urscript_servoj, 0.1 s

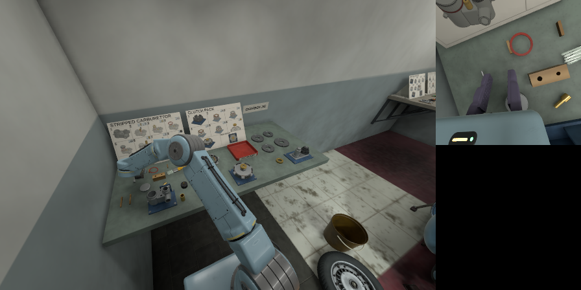R joints -13 57 36 78 -99 57 -100, 694 319 865, 61 -8 -79, -13 -99 -1, 28. Torso joints 465. Camera 20 152 1467, 74 -31 -60, -38 -92 0
servoj([-0.2324, 0.9976, 0.6315, 1.3669, -1.7254, 0.9960, -1.7540])
rq_move(154)
set_torso([0.465])

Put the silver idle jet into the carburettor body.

servoj([-0.2704, 1.0264, 0.6079, 1.4162, -1.9560, 0.8377, -1.6117])
